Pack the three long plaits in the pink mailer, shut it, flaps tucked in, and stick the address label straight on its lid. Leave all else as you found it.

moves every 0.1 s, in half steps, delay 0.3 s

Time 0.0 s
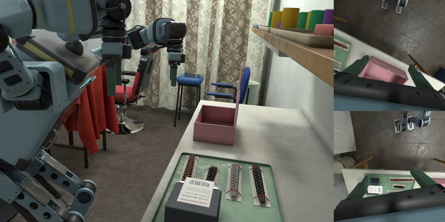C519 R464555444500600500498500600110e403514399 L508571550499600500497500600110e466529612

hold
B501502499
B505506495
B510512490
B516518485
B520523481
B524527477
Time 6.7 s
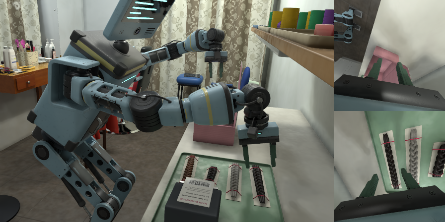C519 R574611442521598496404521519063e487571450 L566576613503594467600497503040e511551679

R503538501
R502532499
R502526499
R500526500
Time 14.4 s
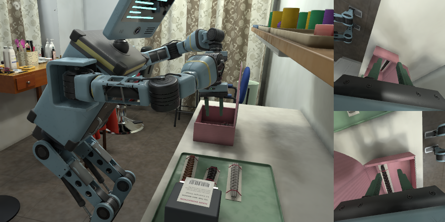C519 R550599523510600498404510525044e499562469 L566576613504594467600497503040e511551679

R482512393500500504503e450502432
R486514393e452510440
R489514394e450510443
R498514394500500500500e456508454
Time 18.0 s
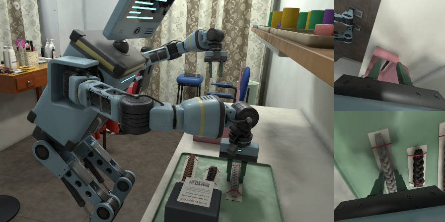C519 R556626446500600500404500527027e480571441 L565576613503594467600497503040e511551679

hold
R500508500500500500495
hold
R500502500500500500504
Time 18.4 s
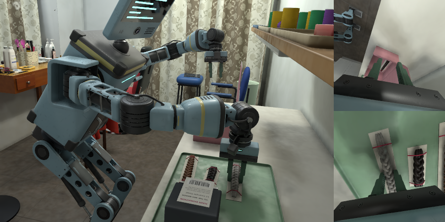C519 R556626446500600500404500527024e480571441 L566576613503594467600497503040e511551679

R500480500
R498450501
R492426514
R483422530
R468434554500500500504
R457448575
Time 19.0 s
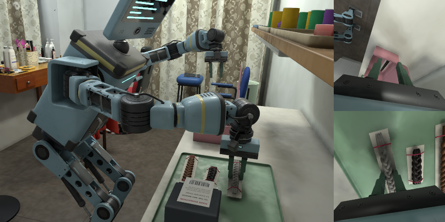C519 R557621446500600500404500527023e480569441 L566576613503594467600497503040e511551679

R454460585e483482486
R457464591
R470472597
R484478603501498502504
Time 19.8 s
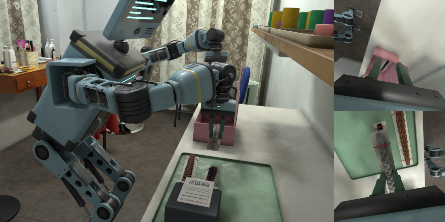C519 R544600480500600500404500526021e481561442 L566576613503594467600497503040e511551679

R523502606
R525502605
R524502604e541494578
R524502604502498499500e536488581
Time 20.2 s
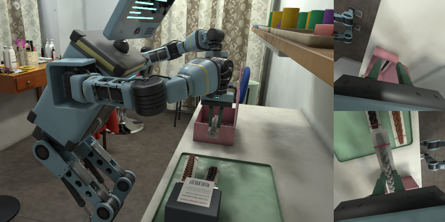C519 R547600500499600500403500526020e489560452 L566576613503594467600497503040e511551679

R524500604
R525500605
R524502604499498498500
R523502599
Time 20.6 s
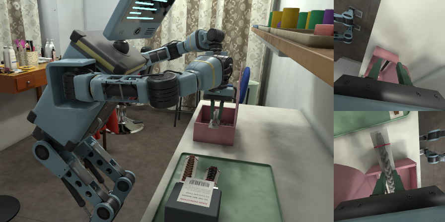C519 R552601522499600500403499525020e499558470 L566576613503594467600497503040e511551679

R518500582
R512500558
R507500528
R503500510
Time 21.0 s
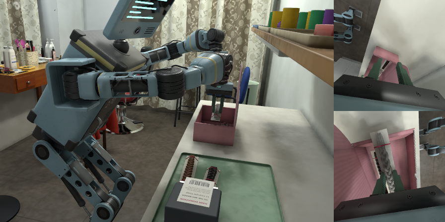C519 R558601547500600500403500524020e504558496 L566576613503594467600497503040e511551679

hold
hold
R499528498
R499558498
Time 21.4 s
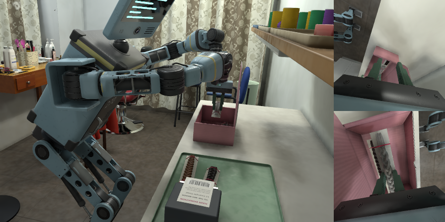C519 R559601553500600500403500524020e504557500 L566576613503594467600497503040e511551679

R502574499e502534492
R500572500e501534493
R500564500e500532496
R500554500
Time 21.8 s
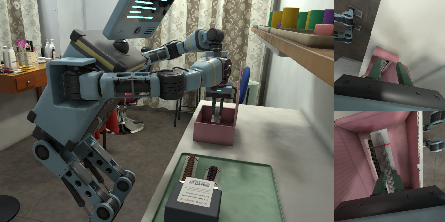C519 R559609553500600500403500524020e505561499 L566576613503594467600497503040e511551679

R500550500
R500542500500500500513
R500526500
R500508500
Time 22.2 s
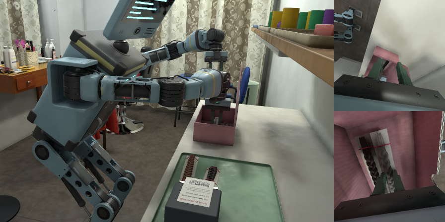C519 R559623553500600500403500524020e505569499 L566576613503594467600497503040e511551679

hold
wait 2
R500476500
R500446500
R500422500
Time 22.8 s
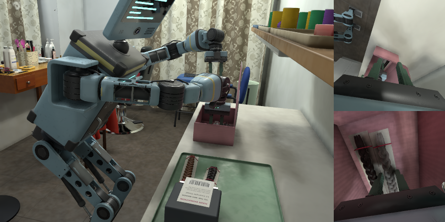C519 R559626553500600500403500524033e505571499 L566576613503594467600497503040e511551679

R497414499e501450502
R497412495e499448498
R495416482500498500504e498456488
R485442449e492470445
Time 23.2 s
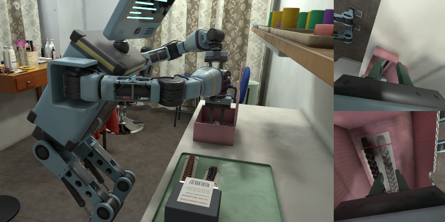C519 R559617553500600500403500524033e505566499 L566576613503594467600497503040e511551679

R474470416500498500504
R470490398
R468502394501498502504
R466504395
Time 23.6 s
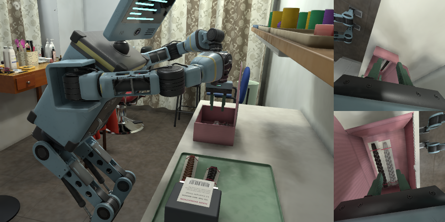C519 R558600548500600500403500523037e504557494 L566576613503594467600497503040e511551679

R465506396498498501503e461508402
R463510397498498501500e454504406
R461512398501498502503
R460516399
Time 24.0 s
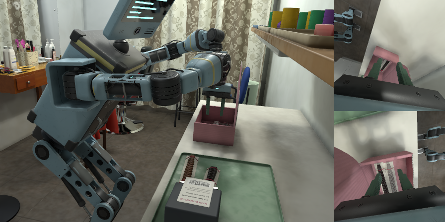C519 R551599525500600500402500522045e499559470 L566576613503594467600497503040e511551679

R456522401498500501503
R455524404498500501500
R453524405500500500503e431512431
R454524402e427508435
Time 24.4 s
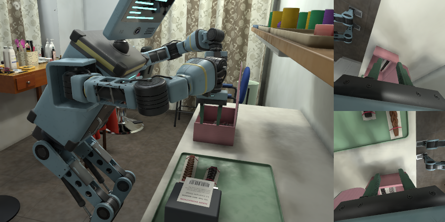C519 R541602501500600500402500520054e485562446 L566576613503594467600497503040e511551679

R454522402501500502503
R453522405
R455522408
R464518424
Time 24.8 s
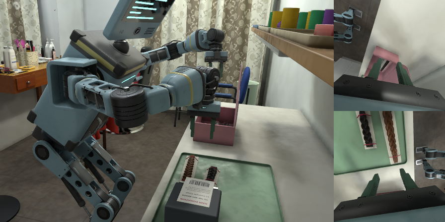C519 R532607482501600500402501520057e473564435 L566576613503594467600497503040e511551679

R473514444
R486506471
R497502490498500501503
hold
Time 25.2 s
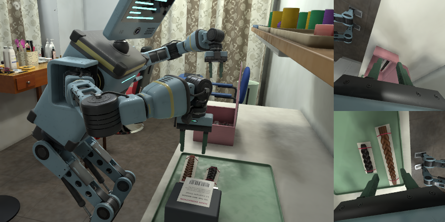C519 R523611463500600501402500520060e457567425 L566576613503594467600497503040e511551679

R501500502
hold
hold
R500518500500500500472
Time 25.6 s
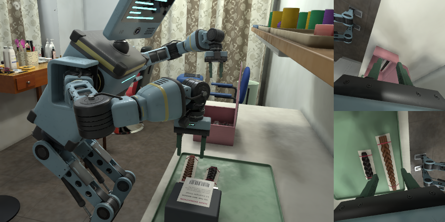C519 R521612459500600500402500520063e454567424 L566576613503594467600497503040e511551679

R501536502500502500500
R501544502e497508499
R501540502
R500534500
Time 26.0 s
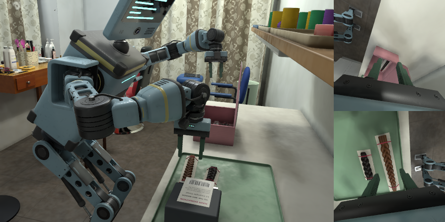C519 R521615460500600500402500520049e454568424 L566576613503594467600497503040e511551679

R500530500500502500500
R500526500
R500524500
R500516500
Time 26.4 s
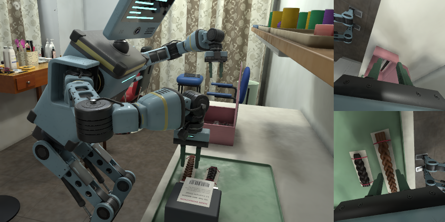C519 R521623460500600500402500522035e454571424 L566576613503594467600497503040e511551679

hold
hold
R500508500500500500495
hold
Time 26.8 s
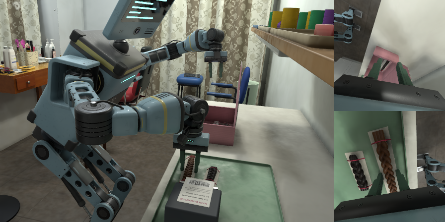C519 R521626460500600500402500522035e454572424 L565576613504594467600497503040e511551679

R502508499500500500495
R502508499500500500495
hold
R502508499500500500495
hold
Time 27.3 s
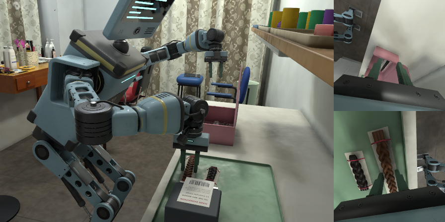C519 R521626460500600500402500522028e454572424 L565576613503594467600497503040e511551679

R502508499500500500495
hold
R500508500500500500495
R500504500500500500504
R500480500
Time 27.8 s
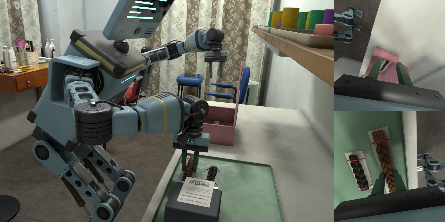C519 R521626460500600500402500522024e454572424 L565576613503594467600497503040e511551679

R501450502
R503426514499500498504
R506420531
R513428557e543468520
R521440578500500500504
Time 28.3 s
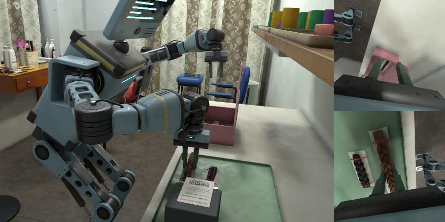C519 R522621460500600500402500522022e454570424 L566576613503594467600497503040e511551679

R524452592
R524464596
R526476600
R527486602e573486560
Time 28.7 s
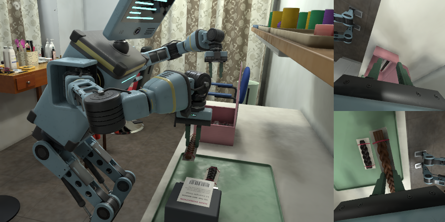C519 R524606471501600500402501522020e462564428 L566576613503594467600497503040e511551679

R531494604e567484563
R533498603
R532500602500500500500
R530504602
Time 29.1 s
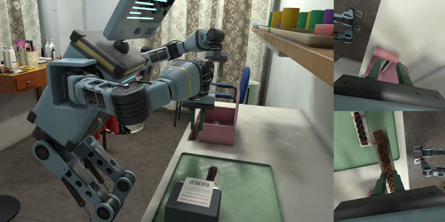C519 R530600492500600500402500522020e477561439 L566576613503594467600497503040e511551679

R530502602
R530502602e548494586
R530502602502502499500e541488589 Le497498502
R530502602
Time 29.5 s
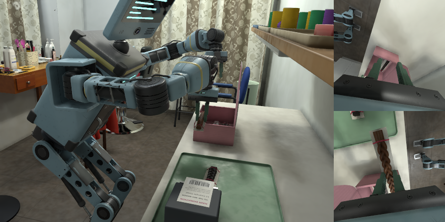C519 R537600515500600500402500522020e491560455 L566576613503594467600497503040e511551679

R532500602
R529504596
R524500580499500498500
R516500557
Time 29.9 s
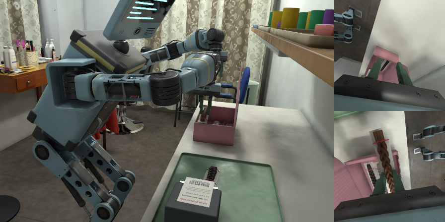C519 R544600540499600500403499523020e502558480 L566576613504594467600497503040e511551679

R509500529
hold
hold
hold
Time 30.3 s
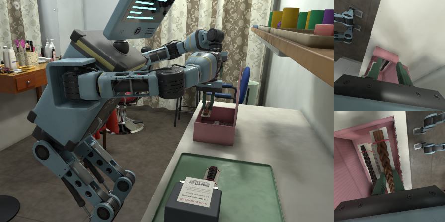C519 R548601554500600500403500523020e504558493 L566576613503594467600497503040e511551679

R500528500
R500556500e501526493
R500572500e501532493
R500572500500502500500e502534495
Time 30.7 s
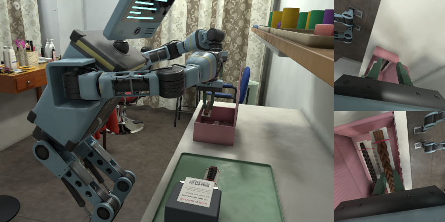C519 R549601555500600500403500523020e504558494 L566576613503594467600497503040e511551679

R500566500
R500554500
R502546499
R499544498500500500513
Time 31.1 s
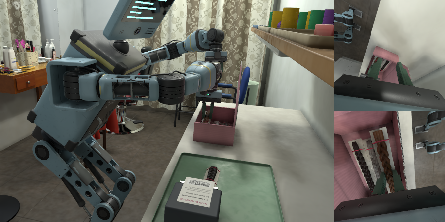C519 R549615555500600500403500524020e505564493 L566576613503594467600497503040e511551679

R500526500
hold
R500504500
hold
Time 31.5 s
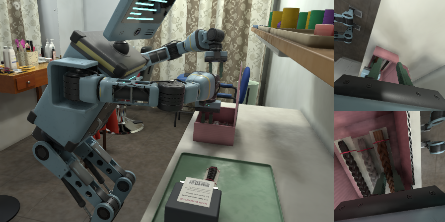C519 R549625555500600500403500524024e504571493 L566576613503594467600497503040e511551679

hold
R500474500
R500444500
R500418500
R497412499e499448503
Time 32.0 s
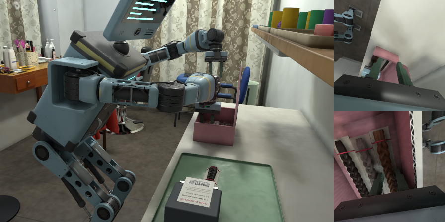C519 R549625555500600500403500524033e504570493 L566576613503594467600497503040e511551679

R498408497e496444500
R498412488503502498500e496450489
R494426460510504497500
R488438429513508495503
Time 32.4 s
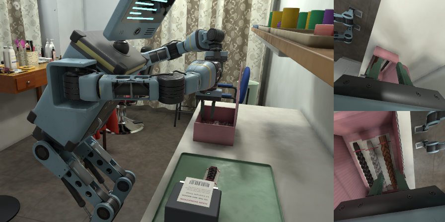C519 R549608555500600500403500524033e504563493 L566576613503594467600497503040e511551679

R485450408517510493500
R484462401517512490500
R483468400520512491500
R483468400520512491500e446510391
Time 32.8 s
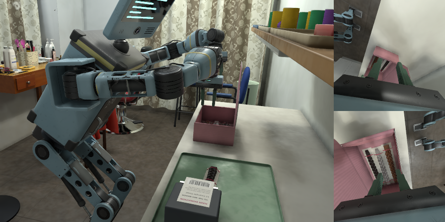C519 R547593544504600507404502528036e502556483 L566576613503594467600497503040e510550680

R483468400520512491500e439508399
R482466398520512491504e431506406
R483464400520512491500
R485470403518512492500
